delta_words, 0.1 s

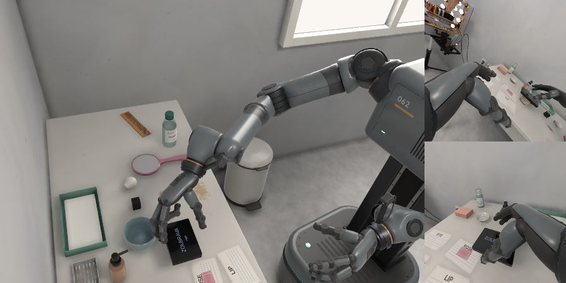R -9 740 484, 23 77 -59, -90 -6 -43, 87, tips 17 -5 124, 28 98 125, 6 99 125, -13 40 66. L 309 730 447, -91 32 27, 28 0 96, 96, tips 17 13 122, 29 -106 124, 6 -107 125, -18 -107 121. Camera 838, 6 68 73, 100 -8 0

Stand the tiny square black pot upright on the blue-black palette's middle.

R up 3 tipaway 0 open 1t500499500i500500500m500500500r500500500 L right 0
